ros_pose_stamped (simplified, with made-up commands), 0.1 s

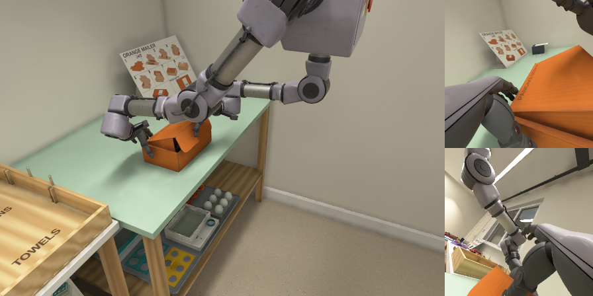R 423 24 907, 38 80 -46, 29 37 88, 96, tips 17 -31 111, 28 124 113, 5 124 113, -18 124 110, -43 118 91. L 545 72 801, -25 -33 -91, -63 77 -11, 90, tips 15 6 124, 25 -99 125, 5 -99 125, -15 -99 122, -39 -97 106. Base. Camera -143 859 1430, 38 -76 -53, -90 -44 -1
right_pose: {position: {x: 0.4229, y: 0.0243, z: 0.9066}, orientation: {x: 0.230, y: 0.824, z: 0.511, w: 0.085}}
right_gripper: {position: 0.0960}
right_thumb: {thumb_x: 0.0169, thumb_y: -0.0306, thumb_z: 0.1113}
right_index: {index_x: 0.0280, index_y: 0.1238, index_z: 0.1129}
right_middle: {middle_x: 0.0050, middle_y: 0.1244, middle_z: 0.1133}
right_ring: {ring_x: -0.0180, ring_y: 0.1242, ring_z: 0.1097}
right_little: {little_x: -0.0433, little_y: 0.1180, little_z: 0.0905}
left_pose: {position: {x: 0.5452, y: 0.0716, z: 0.8014}, orientation: {x: 0.316, y: -0.925, z: 0.118, w: 0.177}}
left_gripper: {position: 0.0900}
left_thumb: {thumb_x: 0.0148, thumb_y: 0.0056, thumb_z: 0.1241}
left_index: {index_x: 0.0253, index_y: -0.0992, index_z: 0.1251}
left_middle: {middle_x: 0.0050, middle_y: -0.0995, middle_z: 0.1254}
left_ring: {ring_x: -0.0155, ring_y: -0.0994, ring_z: 0.1217}
left_little: {little_x: -0.0386, little_y: -0.0969, little_z: 0.1059}
base: {forward: 0.0000, left: 0.0000, turn_left: 0.000}

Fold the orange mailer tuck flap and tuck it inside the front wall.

right_pose: {position: {x: 0.4349, y: 0.0241, z: 0.9255}, orientation: {x: 0.227, y: 0.824, z: 0.512, w: 0.088}}
right_thumb: {thumb_x: 0.0133, thumb_y: -0.0306, thumb_z: 0.1113}
right_index: {index_x: 0.0278, index_y: 0.1238, index_z: 0.1129}
right_ring: {ring_x: -0.0183, ring_y: 0.1246, ring_z: 0.1095}
right_little: {little_x: -0.0436, little_y: 0.1180, little_z: 0.0904}
left_pose: {position: {x: 0.5449, y: 0.0717, z: 0.8015}, orientation: {x: 0.315, y: -0.925, z: 0.118, w: 0.177}}
left_gripper: {position: 0.0899}
left_thumb: {thumb_x: 0.0149, thumb_y: 0.0052, thumb_z: 0.1240}
left_index: {index_x: 0.0253, index_y: -0.0976, index_z: 0.1254}
left_middle: {middle_x: 0.0050, middle_y: -0.0991, middle_z: 0.1253}
left_ring: {ring_x: -0.0153, ring_y: -0.0996, ring_z: 0.1217}
left_little: {little_x: -0.0385, little_y: -0.0971, little_z: 0.1063}
base: {forward: -0.0001, left: 0.0000, turn_left: 0.000}
